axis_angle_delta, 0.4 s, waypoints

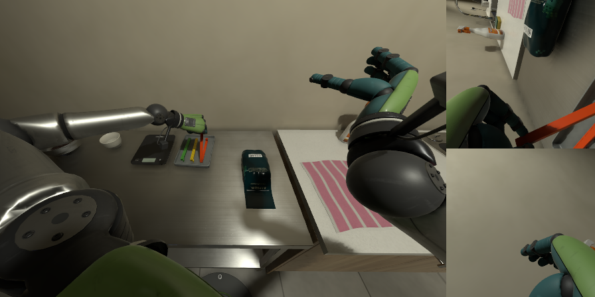R 496 44 471, 61 78 10, 74 -61 27, 96, tips 15 -12 123, 21 106 124, 4 106 125, -13 107 122, -28 104 102. L 493 451 131, 57 28 -77, -50 86 -6, 2, tips 15 -35 124, 16 -58 126, 7 -45 62, -10 -43 56, -22 -42 51. Camera 116 49 555, 58 43 -70, 59 -80 0

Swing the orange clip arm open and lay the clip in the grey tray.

right position: 0.0 0.0 0.0
left position: 0.0 0.0 0.0; gripper: 0.6; thumb: 0.0 0.3 0.0; index: -0.1 -0.4 0.0; middle: 0.0 0.0 0.0; ring: 0.0 0.0 0.0; little: 0.1 0.0 0.1
